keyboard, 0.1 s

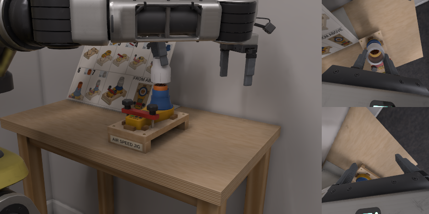R 209 187 895, -1 100 0, 35 0 -94, 110. L 1 151 946, 20 98 8, 36 0 -93, 46. Base. Camera 369, 0 30 95, 100 -1 0

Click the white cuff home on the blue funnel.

L> x10
